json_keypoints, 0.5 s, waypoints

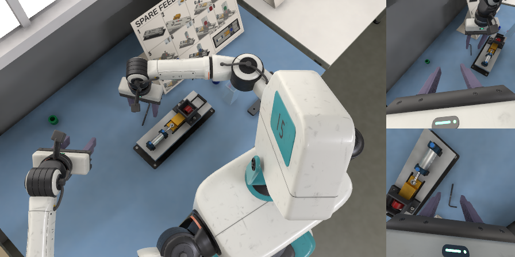R 517 90 52, 0 0 -100, 71 70 0, 63. L 451 321 218, 52 -37 -77, -57 -82 0, 62. Base. Camera 0 277 1197, 30 -24 -92, -53 -85 4
{"right": {"points": [517.3, 90.2, 171.7, 488.0, 60.9, 51.7, 546.8, 118.9, 51.6]}, "left": {"points": [388.0, 364.9, 309.8, 427.2, 286.8, 217.8, 474.5, 354.5, 217.5]}, "base": [0.0, 0.0, 0.000]}

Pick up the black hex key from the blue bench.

{"right": {"points": [518.1, 90.8, 132.7, 499.8, 73.6, 12.5, 537.0, 109.2, 12.8]}, "left": {"points": [388.0, 364.9, 309.9, 427.2, 286.8, 217.9, 474.5, 354.5, 217.6]}, "base": [-0.1, 0.0, 0.000]}
